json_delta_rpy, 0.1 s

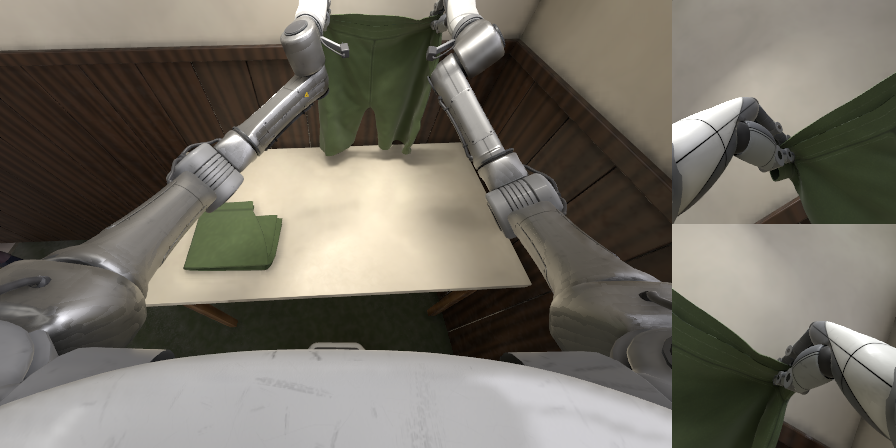R 934 -260 515, 84 7 -54, 54 5 84, 0, tips 17 42 135, 26 54 136, 7 54 136, -11 52 131. L 935 37 520, 84 -7 -53, -53 4 -85, 0, tips 17 -41 135, 26 -53 135, 9 -55 137, -11 -51 132. Base. Camera 130 -1 762, 54 0 -84, 1 -100 0

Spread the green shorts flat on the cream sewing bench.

{"right": {"position": {"x": -7.1, "y": -0.9, "z": -14.5}, "rotation": {"roll": 0.2, "pitch": 0.2, "yaw": -0.5}}, "left": {"position": {"x": -7.1, "y": 0.5, "z": -13.2}, "rotation": {"roll": 0.0, "pitch": 0.5, "yaw": -0.1}}}
